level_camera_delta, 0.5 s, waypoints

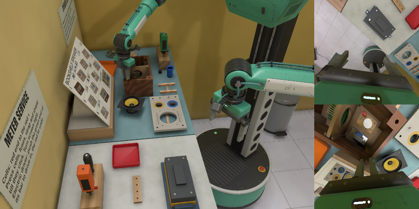R -179 826 1199, 0 100 0, 78 0 -63, 16. L 219 629 618, 0 100 0, -60 0 80, 110. Base. Camera 963, -1 65 76, 100 1 0

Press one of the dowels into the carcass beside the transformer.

R500502500500500500484 L500500500500500500500 B500500500
